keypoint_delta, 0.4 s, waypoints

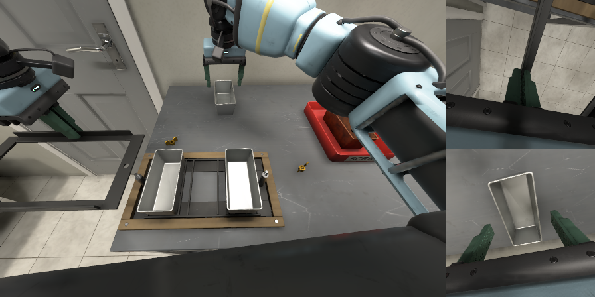R 3 265 476, 0 99 13, -100 0 -5, 92. L -337 245 230, 0 100 1, 2 1 -100, 4. Base. Head -6 53. Camera 363, 0 80 60, 100 0 0

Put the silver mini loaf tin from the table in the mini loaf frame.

R503545496500501501500500501 L500499500500500504501500495 B500500500 E501500
